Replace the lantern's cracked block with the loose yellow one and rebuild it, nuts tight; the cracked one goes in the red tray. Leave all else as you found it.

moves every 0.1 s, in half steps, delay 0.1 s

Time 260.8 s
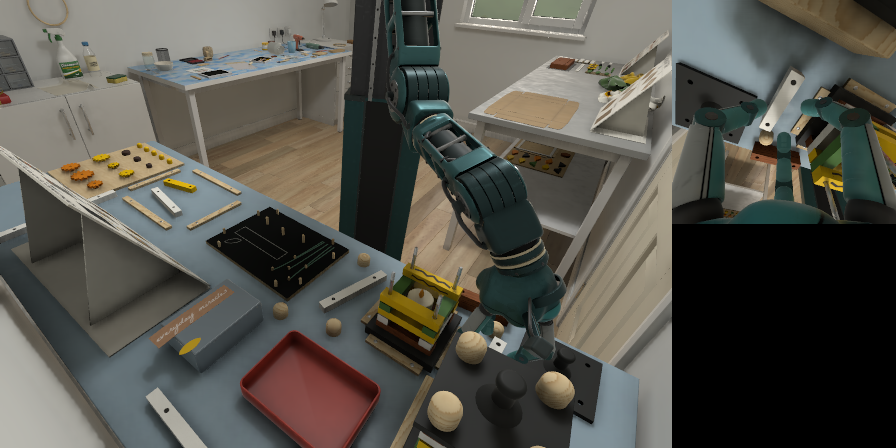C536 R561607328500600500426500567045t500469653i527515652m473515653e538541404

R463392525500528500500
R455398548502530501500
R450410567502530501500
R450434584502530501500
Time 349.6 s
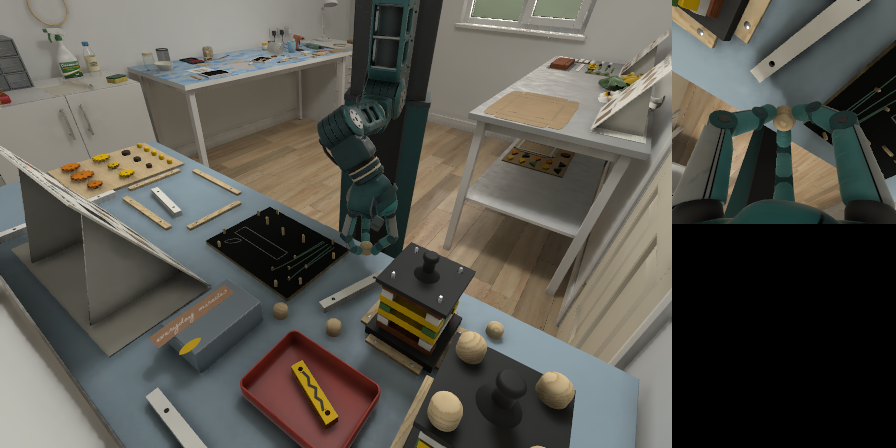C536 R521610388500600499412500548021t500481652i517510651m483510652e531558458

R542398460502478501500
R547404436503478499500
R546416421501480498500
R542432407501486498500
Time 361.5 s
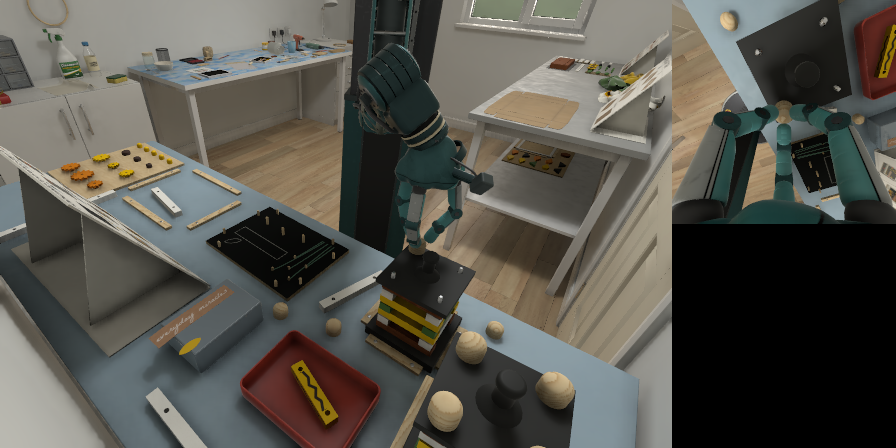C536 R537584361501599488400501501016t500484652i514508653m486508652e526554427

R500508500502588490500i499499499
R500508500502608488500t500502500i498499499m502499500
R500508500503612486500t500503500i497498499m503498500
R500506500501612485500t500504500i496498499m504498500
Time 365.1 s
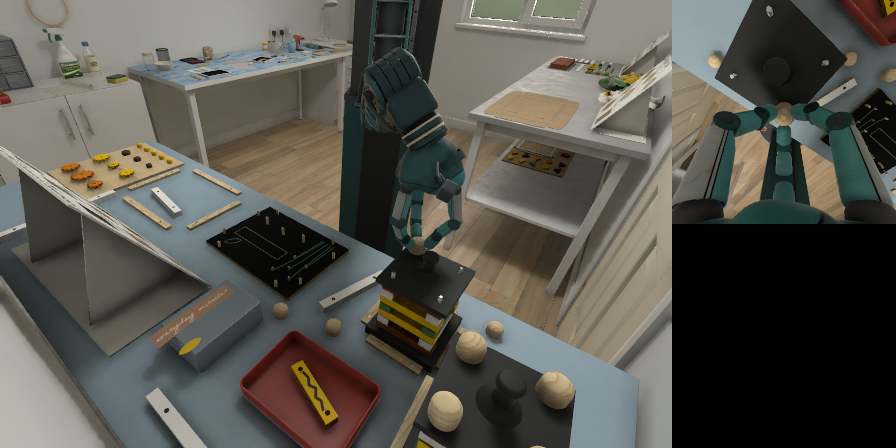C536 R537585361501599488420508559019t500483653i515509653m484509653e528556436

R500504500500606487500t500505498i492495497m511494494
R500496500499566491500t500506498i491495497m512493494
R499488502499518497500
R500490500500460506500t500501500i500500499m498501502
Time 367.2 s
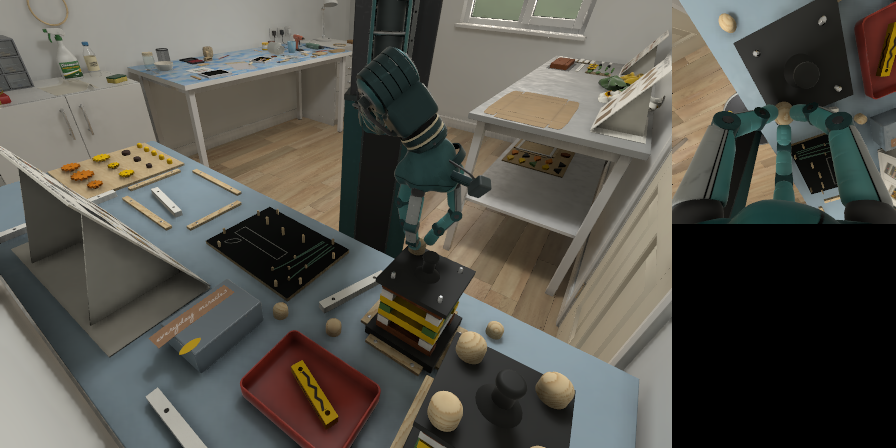C536 R537585360501599488400502507017t500483653i515508652m485508653e526554428

R501508498501608485500t500503500i498499501m503498499
R500506500501612485500t500504500i497498501m505497498
R500506500502612488500t500505499i496497500m507496498
R500506500502604488500t500506498i495497499m509495497
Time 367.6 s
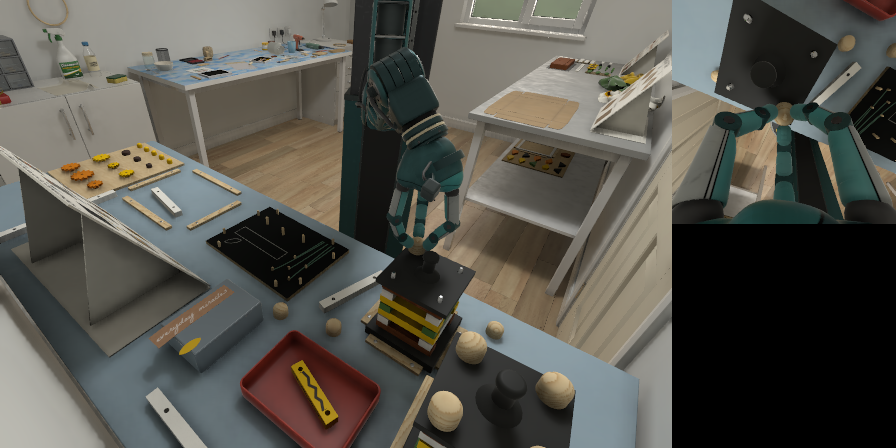C536 R537585360502599488435510575018t500483654i515509654m484509653e528557439

R502498501499566491500t500507497i494497498m510494496
R502490501499518497500
R500492500500458506500t500500499i499499498m500500499
R500496500498412512500t500496500i500500497m496502500
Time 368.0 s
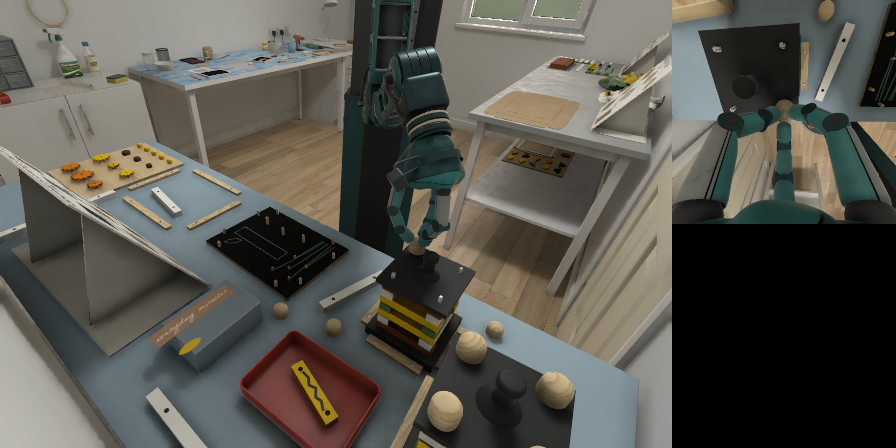C536 R537583361502599489463511592009t500488651i513507653m489506652e529557443

R498500499498394512500i502501497m492505501
R499500497498390512500t500498501i502501500m496502501
R501498498500388513500m500500501
R501500498500396513500t500501500i500500502
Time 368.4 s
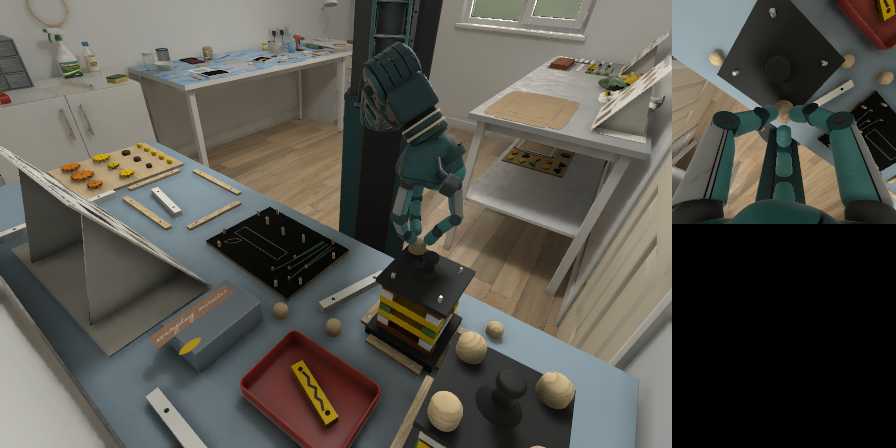C536 R537583361501599488413507548017t500483652i513508650m484509652e527556436

R501508498500434506500m502499500
R501516498502484501500
R500514500502542494500m501499499
R500510500502588490500m502499499
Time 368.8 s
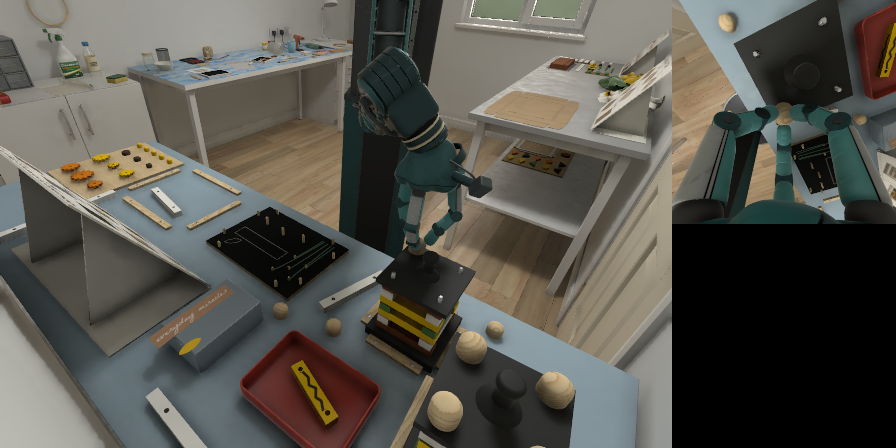C536 R537585360501599488400502502016t500484652i514508652m485509653e526554428

R500508500503610486500m504498499
R501508498503614486500t500502501i498499500m505497500
R501508498500614487500i497498500m506497500
R500506500500606487500t500504500i496498499m507496499
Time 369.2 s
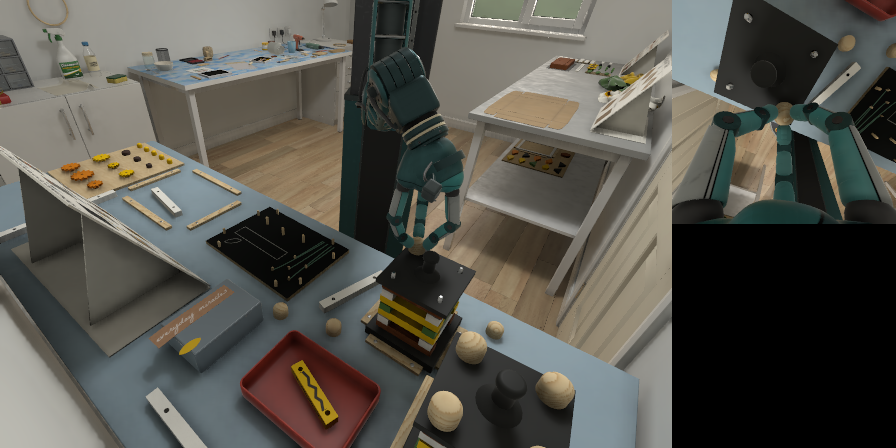C536 R537585360501599489434509575017t500483653i515509653m485509653e528556438

R500498500499568491500i495497499
R500492500499518497500
R500492500498460506500t500501498i499499499m500500498
R500496500498414512500t500501496i500500498m497502497
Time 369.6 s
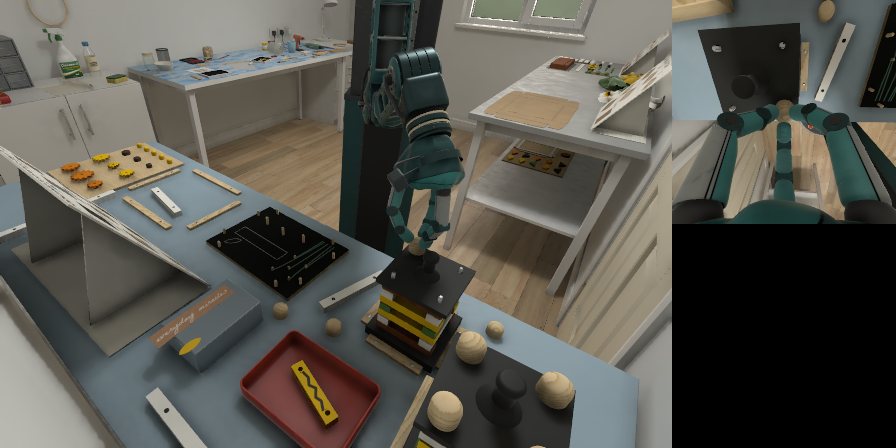C536 R537584361502599488463511592012t500485653i513507653m488507653e529557443

R498498499498394512500t500499497m494504498
R499498497498390512500t500499500m497502500
R499500497500388513500i501501501m500500502
R501502498500396513500
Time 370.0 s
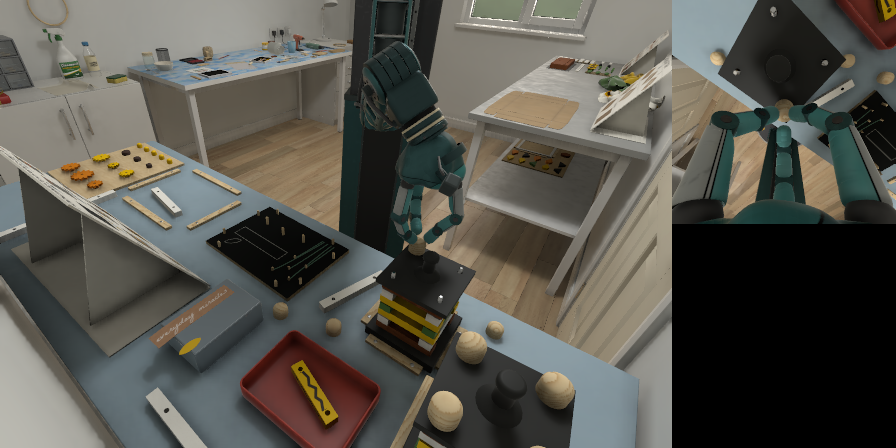C536 R537583361501599488408506539016t500484651i513508651m484509651e527556436

R501508496499436508500t500500501
R499516497499486502500
R500514500502542494500
R500510500504588489500i499499500m502499500
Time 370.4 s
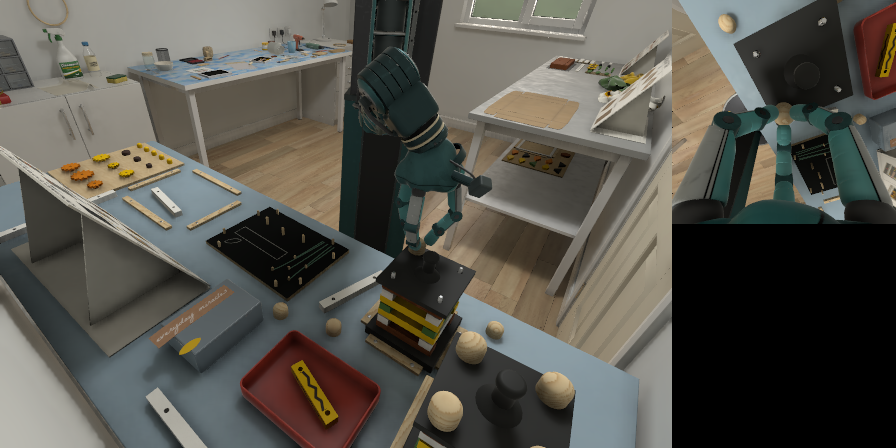C536 R537585360501599487400502506017t500484652i515508653m486508652e526554428

R501508498503610486500
R501508498502614488500t500502500i496498499m504498499
R500508500500612487500i495497499m505497499
R500506500500606487500t500503500i494497499m507496498
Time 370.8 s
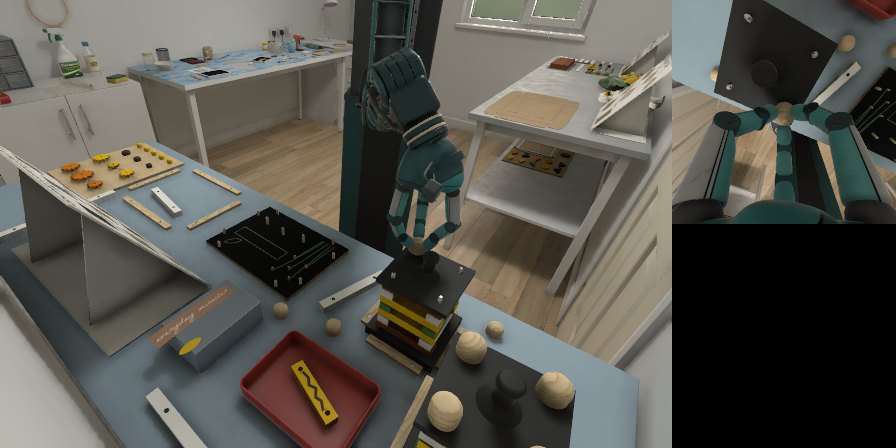C536 R537585360501599489427508567018t500483653i515509653m485509653e528557439

R500498500499568491500t500504499i494496498m508496497
R500490500499518497500
R500492500498460506500
R500496500498414510500t500500499i501501499m497502500
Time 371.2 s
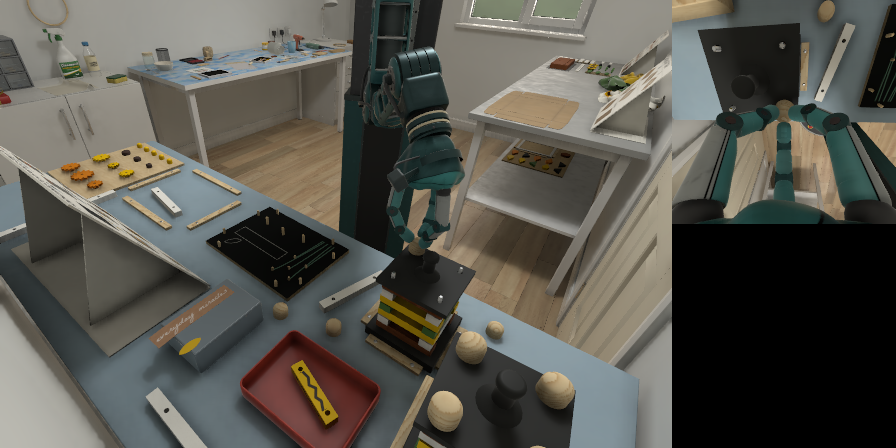C536 R537584361502599488463511592011t500486653i512507653m489506652e529557443

R499498497498394512500t500498500i504502500m493504501
R499500497498390512500i506503500
R499500497497388514500i503501501m498501501
R501500498500396513500i500500501m501499500
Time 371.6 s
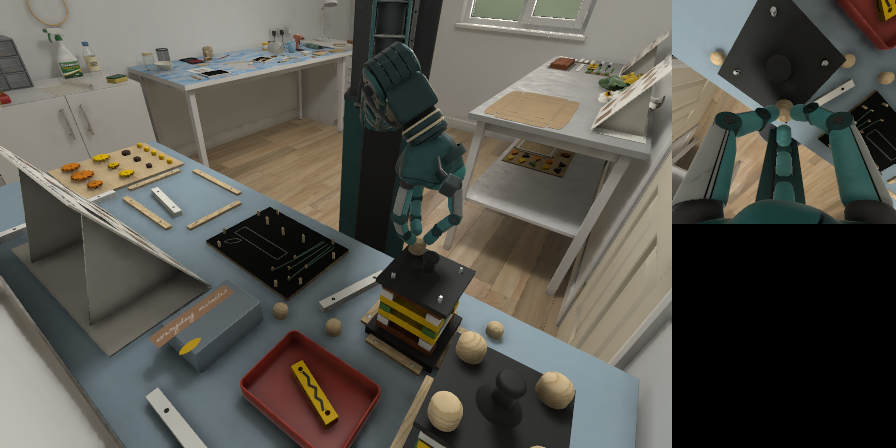C536 R537583361501599488408506539018t500485652i515509652m484509653e527556435

R501498498500436506500i498499500
R500498500501478503500i498499500m502499500
hold
hold
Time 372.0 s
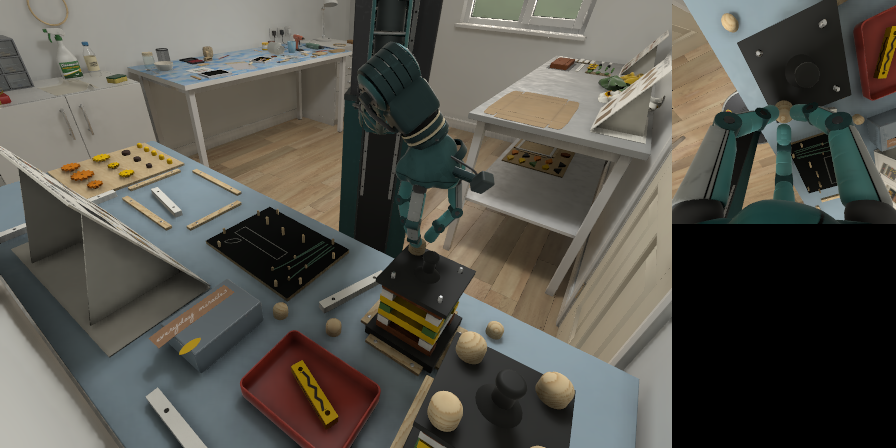C536 R537583361501599488400501500016t500484652i514508653m485508653e526554427

R498510499
R499520497501508498500
R501516498500546494500
R500510500502588490500
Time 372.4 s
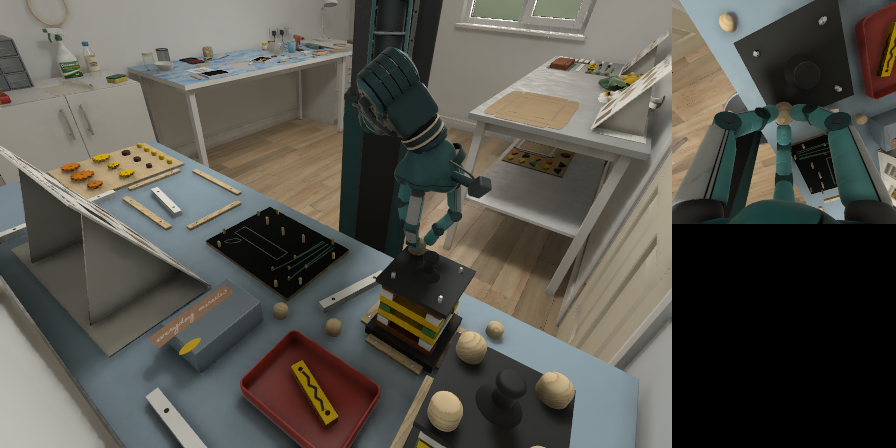C536 R537585360502599488400502506017t500484653i514508653m486508653e526554428

R500510500502608488500i498499500m501499500
R500508500502612488500t500502499i497498499m503498499
R500508500500612487500t500503499i496498498
R500506500500606487500t500504499i495497498m505497498
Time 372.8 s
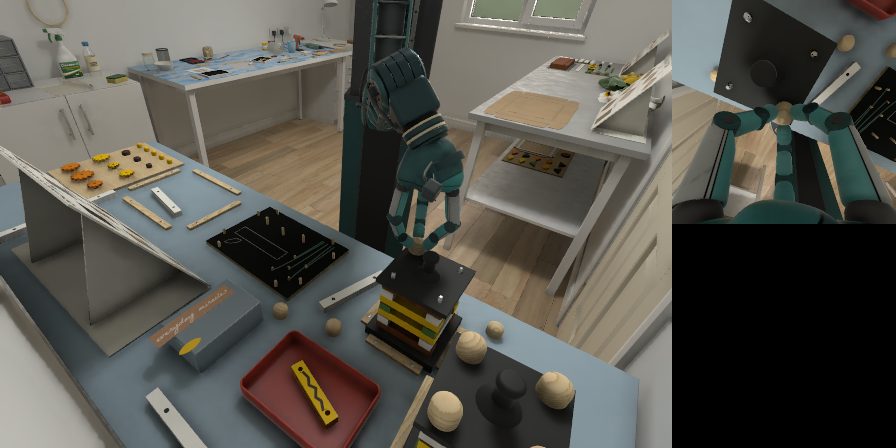C536 R537585361501599489434509575018t500483653i515509653m485509653e528557439

R500496500499568491500t500505499i495497498m506496498
R499488502499516497500
R499492502500458506500t500501499i499500500m501500499
R500496500498414510500t500498500i502501501m498501500
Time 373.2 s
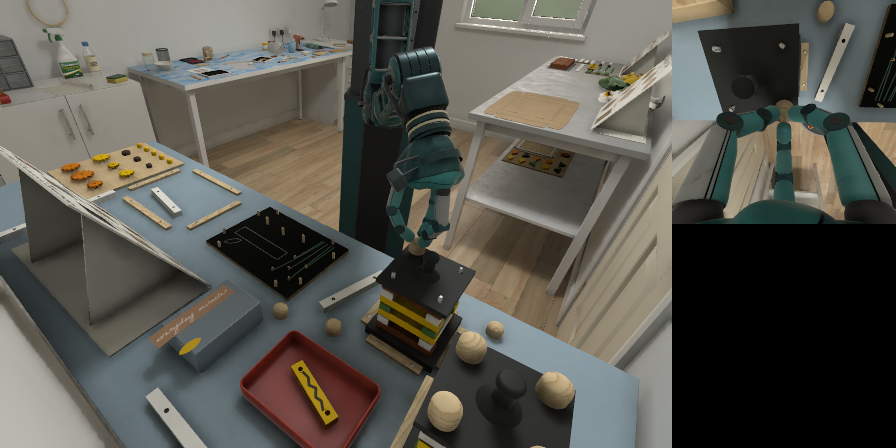C536 R537584361502599488463511592010t500487652i511507651m489506652e529557444

R501498498498394512500t500496500m496502501
R501500498498388512500t500498501
R501500498500390513500m499500500
R499500497500396513500t500501500
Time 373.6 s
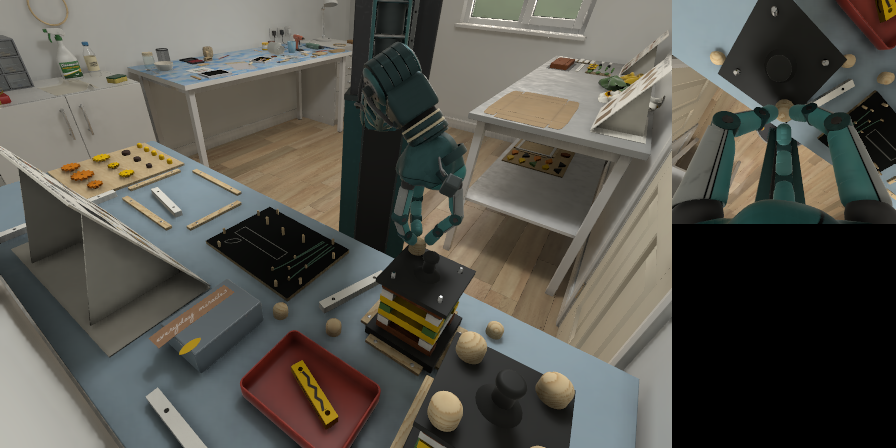C536 R537584361501599488408506538016t500483653i514508653m486508652e527556436

R499508497500434506500
R499518497500484500500
R500514500501544496500m500500501
R500510500503590491500i499499499
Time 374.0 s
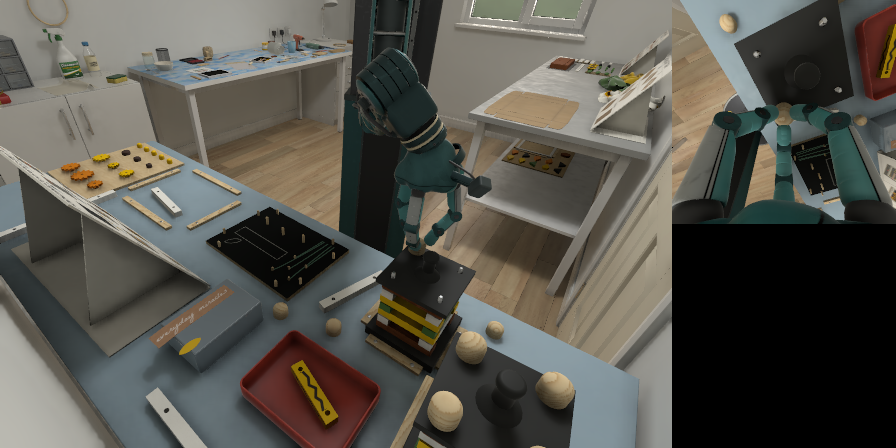C536 R537585360502599487400503506017t500484652i515508653m486508652e526554428

R500508500503610486500m501499502
R500508500503612486500t500502500i496498498m504498501
R500508500502614488500t500503500i495497498m506497499
R500504500500606487500i494496499m508495497
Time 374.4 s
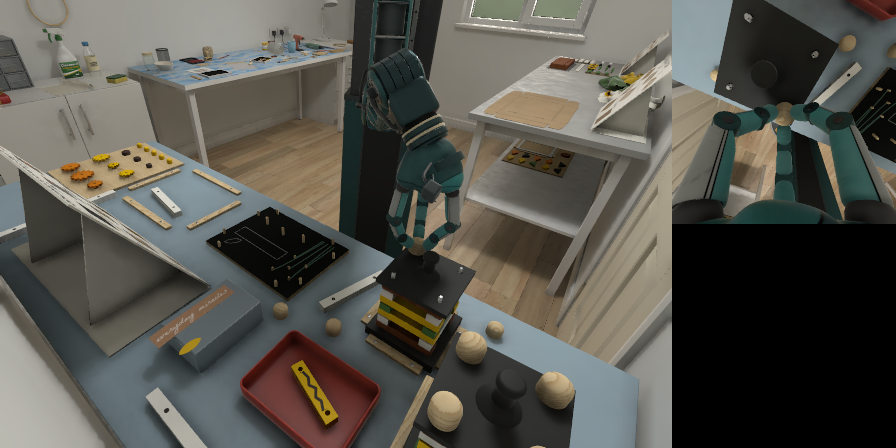C536 R537585360502599489427509567019t500483653i515509652m484509655e528557439

R499496502498566493500t500504499i493496499m510494494
R499488502498518499500
R500492500498460506500
R501496498498414510500t500500499i502501499m496502500
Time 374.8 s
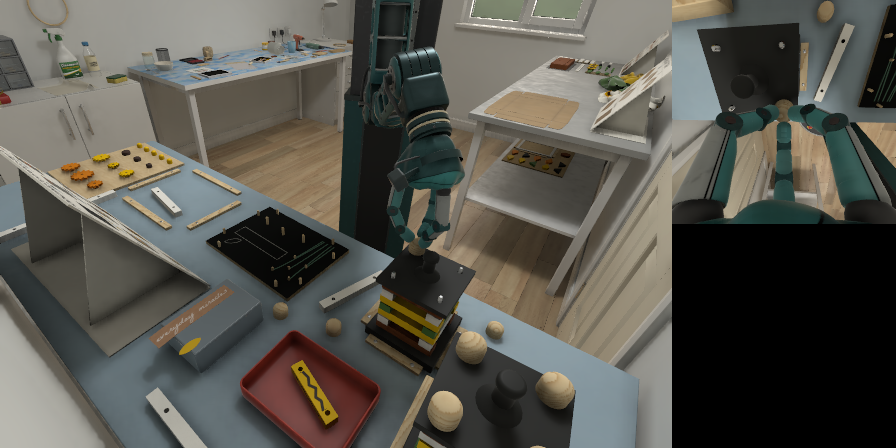C536 R537584361501599488462511592010t500486653i512507653m490506651e529557444

R499500497498394512500i505503499m491505502
R499500497498390512500i508504499m490506503
R501500498500390513500i503502500m497502501
R501500498500396513500i499500501m502499500
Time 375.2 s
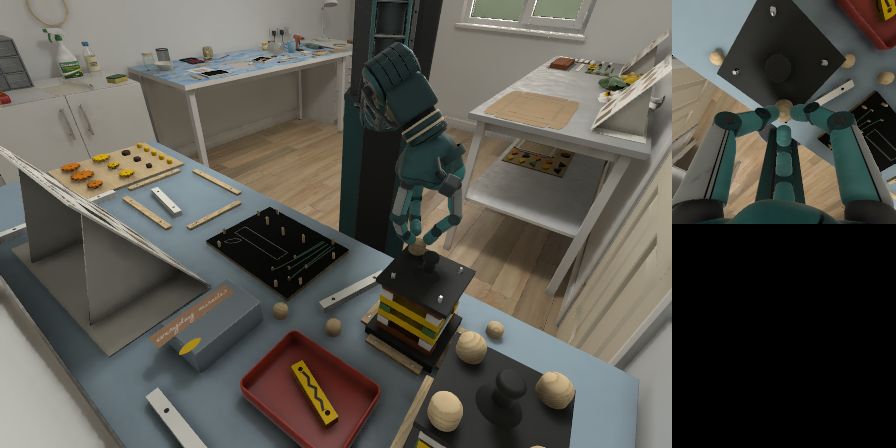C536 R537584361501599488408506539019t500485652i516509651m483510653e527556436

R501508498500434506500
R499516497500486500500
R498514499502544494500
R498508499503588491500t500500501i498499500m503498500
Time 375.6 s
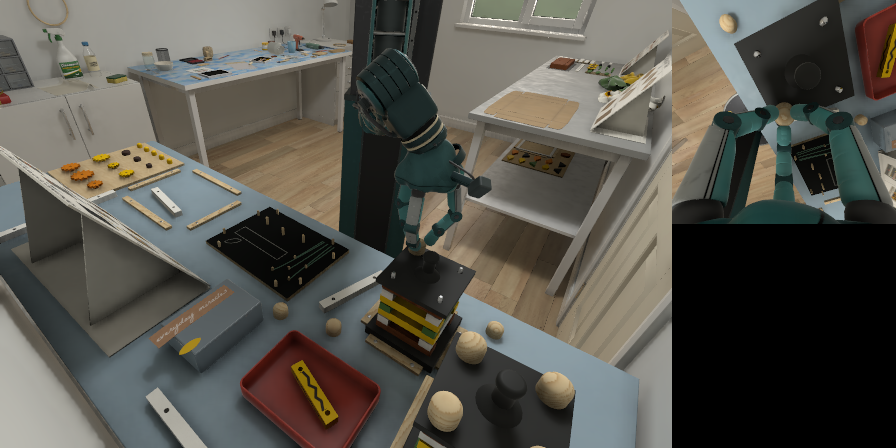C536 R537585360502599488400503506018t500484652i515509653m484509653e526554428

R500508500502608488500i496498500m505497500
R500508500502614488500i494497499m506496498
R500506500502614488500t500503499i493496498m508495497
R500506500500606487500t500505498i492496497m509495495
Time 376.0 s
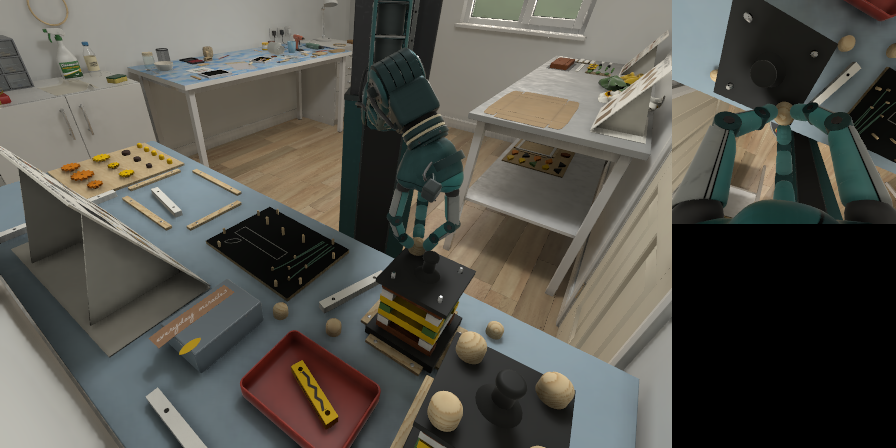C536 R537585361501599489434509575018t500482654i515509653m485509654e528557439

R500498500499566491500t500506497i492495496m510494494
R499490502499518497500
R500492500498460506500
R501496498498414510500t500498501i503502501m496502502
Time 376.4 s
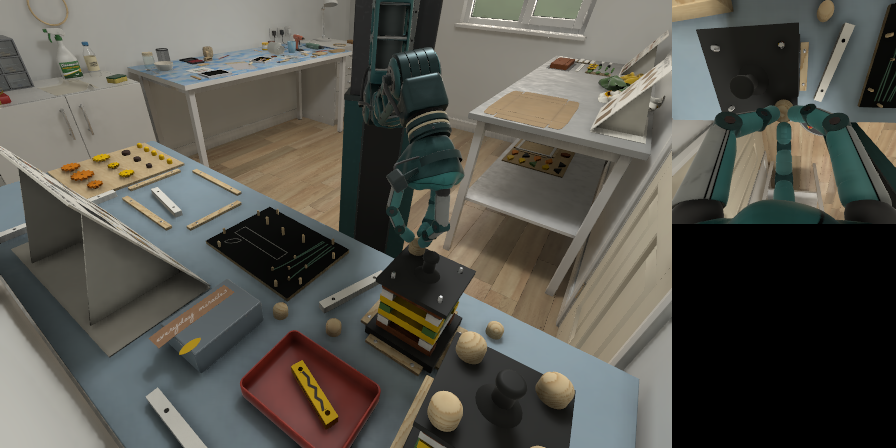C536 R537584361501599488463511592009t500487651i511507652m490506650e529557444

R501498498498394512500t500495502i506504502m490506505
R501500496498390512500t500496502i509505503m488507506
R499500496498388512500t500499500i503502500m497502501
R499498497498396512500i499499500m502499499
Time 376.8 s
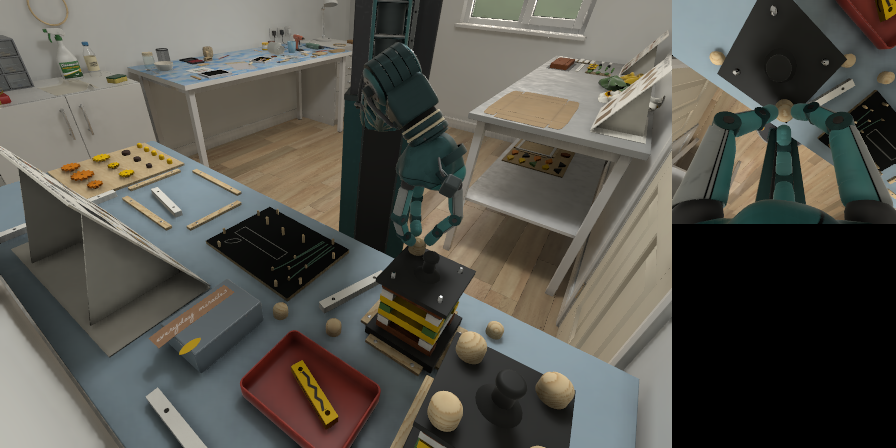C536 R537584361501599488408506539022t500483653i517510654m482511655e527556436

R500498500499436508500i497498499m504497498
R500498500501478503500
Rm502499499
hold
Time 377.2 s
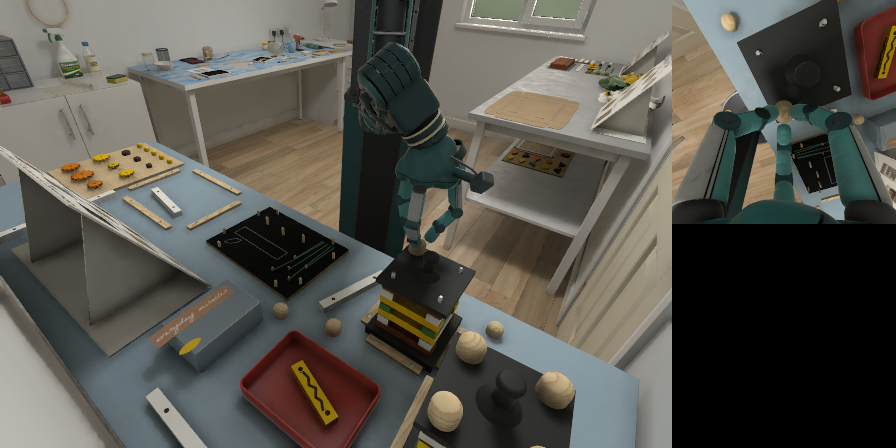C536 R537583361502599488400502500017t500484652i515509653m485509653e526554428

R500502500
R499512497
R499520497500508500500
R501514498502546494500
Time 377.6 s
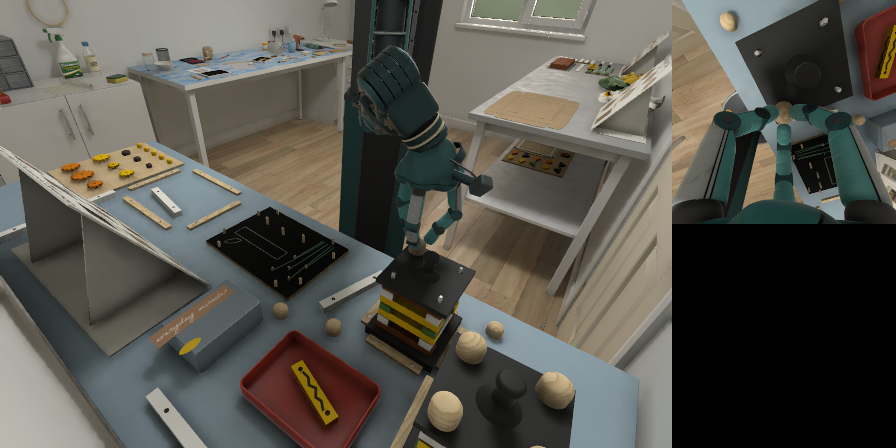C536 R537584361502599488400502500017t500484652i515508653m486508653e526554428

R500510500502588490500t500501500i498499499m501499500
R500508500500608487500t500502500i497498499
R501508498500612487500t500504500i496498499m504498500
R500508500501612485500t500505500i495497499m505497500
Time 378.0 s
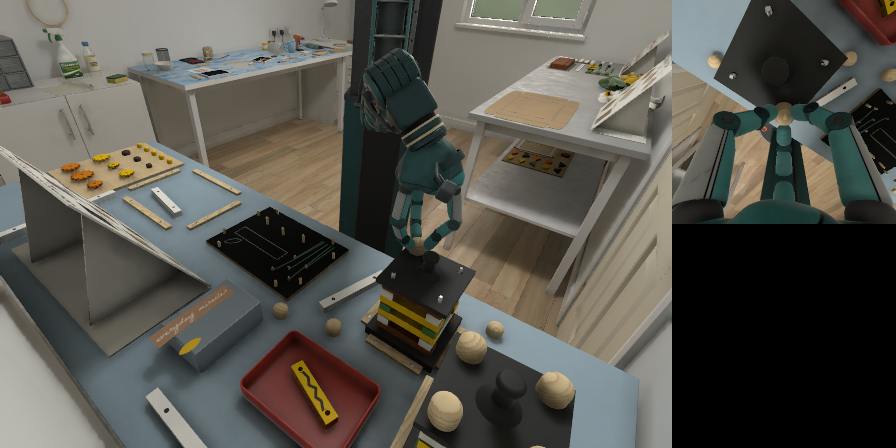C536 R537585361501599488420508560018t500483653i515509653m485509653e528556436

R500504500500604487500t500506499i494496499m507496499
R500498500501566492500t500506497i493496498m508495497
R500490500501518498500
R499492502500460506500
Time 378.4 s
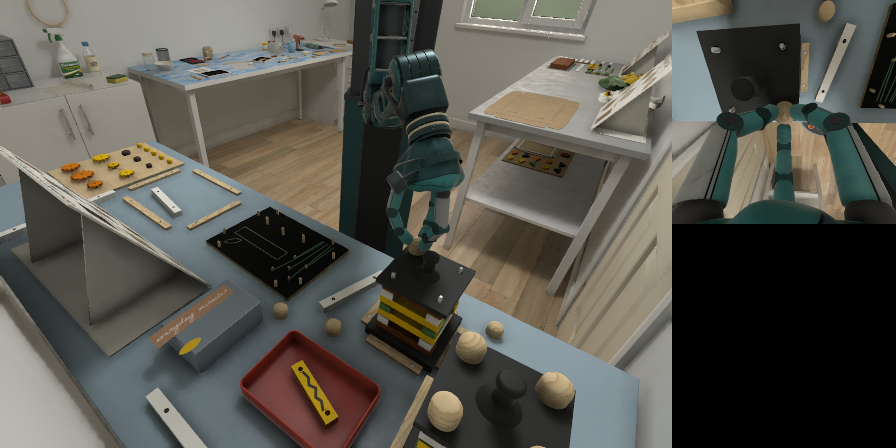C536 R537584361502599488468512594015t500485653i514508653m486508654e529557444

R500496500498414510500t500497500i502501499m498501498
R500500500498392512500i505503499m495503498
R501500498498388512500i507504500m492504500
R501500498498388512500t500499501i503501501m497502501
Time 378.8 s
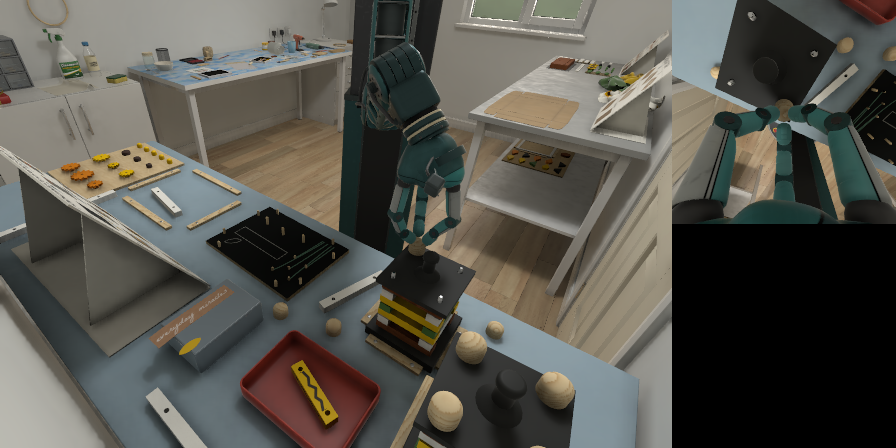C536 R537584361501599488418508557015t500484652i514508652m486508651e528557438

R499502497498396512500i499500501m500500502
R501508498500434506500m502499501
R501516498502484501500
R500514500502544494500m502499500
